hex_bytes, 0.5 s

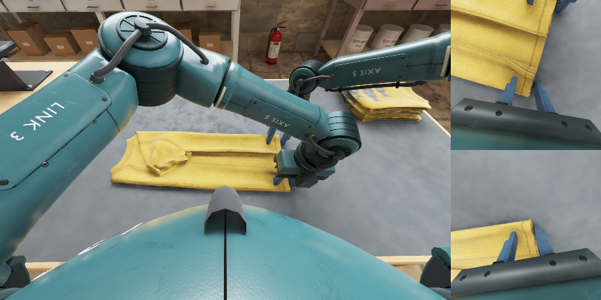R 156 426 371, -12 99 -3, 99 12 -2, 36. L 156 425 231, -12 98 13, 99 12 0, 36. Base. Head 0 52. Camera 1282, 0 79 62, 100 0 0

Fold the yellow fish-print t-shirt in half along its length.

7FF80783080C7F1805ACC7F4801820800800800AC6800800800800800
